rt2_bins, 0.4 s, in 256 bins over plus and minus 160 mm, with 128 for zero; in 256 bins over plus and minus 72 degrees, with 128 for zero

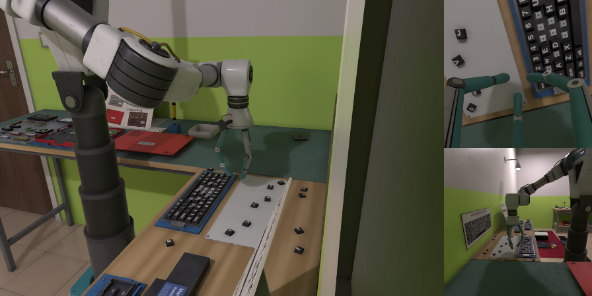R 444 53 43, 0 0 -100, -63 77 0, 32, tips 0 -23 200, 19 11 199, -20 11 200. Base. Camera 628 -825 474, -24 90 -37, 97 25 -3

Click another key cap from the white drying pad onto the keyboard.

0 179 127 116 128 128 129 207 128 128 128 128 128 128 128 128 128 128 128 128
